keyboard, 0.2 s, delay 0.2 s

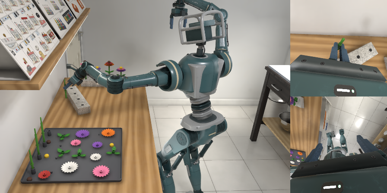R 249 415 1956, 0 100 0, 83 0 56, 110. L -470 744 1581, -71 70 10, 14 0 99, 8. Base. Camera 899, 2 45 89, 100 -4 0

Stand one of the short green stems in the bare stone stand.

L> d2 r1 w48 e4 x8
